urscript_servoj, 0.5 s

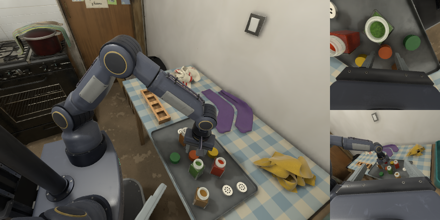R joints 32 -27 -13 125 57 75 86, 320 -266 1166, 71 64 -28, 60 -76 -24, 110. L joints -38 55 -16 80 -5 56 84, 500 -25 871, -1 1 -100, -80 60 1, 57. Torso joints 482. Base. Camera 264 -300 1453, 23 67 -70, 95 -32 1
servoj([0.5529, -0.4666, -0.2219, 2.1785, 0.9877, 1.3122, 1.4988]) # right
rq_move(0) # right
servoj([-0.6639, 0.9662, -0.2845, 1.3950, -0.0945, 0.9735, 1.4658]) # left
rq_move(124) # left
set_torso([0.482])
set_base([0.000, 0.000, 0.0000])

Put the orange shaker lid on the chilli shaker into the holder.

servoj([0.5530, -0.4668, -0.2227, 2.1787, 0.9876, 1.3130, 1.4983]) # right
servoj([-0.6486, 1.0115, -0.2828, 1.4166, -0.0934, 0.8991, 1.4617]) # left
rq_move(217) # left
set_base([0.000, 0.000, -0.0003])
